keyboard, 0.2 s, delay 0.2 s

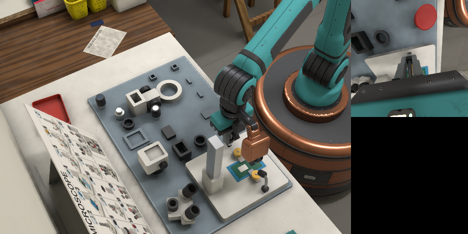R 136 1117 748, 2 100 -4, 86 0 51, 15. Camera 1183, -1 80 59, 100 2 0

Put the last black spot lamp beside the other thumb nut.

> f1 w1 x15
